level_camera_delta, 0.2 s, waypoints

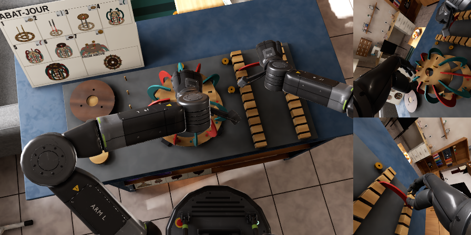R 298 1069 506, 29 94 20, -25 -13 96, 14, tips 15 32 124, 24 61 126, 6 61 126, -10 40 66, -21 39 60. L 15 884 310, -26 97 4, -18 0 -98, 20, tips 15 -29 125, 23 -64 126, 6 -64 125, -10 -40 66, -22 -39 59. Base. Camera 1165, -1 96 27, 100 1 0

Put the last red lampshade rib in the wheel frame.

R501511501500500500501t500499500i500500500m500500500r500500500l500501499 L500500500t500500500i500500500m500500500r500500499l500500500 B500500500
